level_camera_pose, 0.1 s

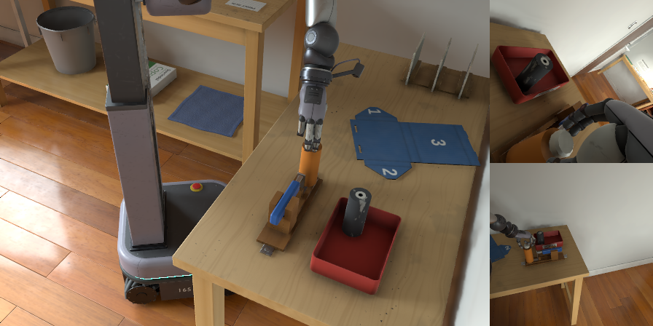R 158 639 812, 0 100 0, -21 0 -98, 38, tips 12 14 104, 20 64 105, 5 65 105, -8 34 55. Base. Camera 773, 2 66 75, 100 -3 0
R540660453500600500479500402038t500500500i500500500m500500500r500500500 B500500500

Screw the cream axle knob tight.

R540660453499600500481500402037t500501500
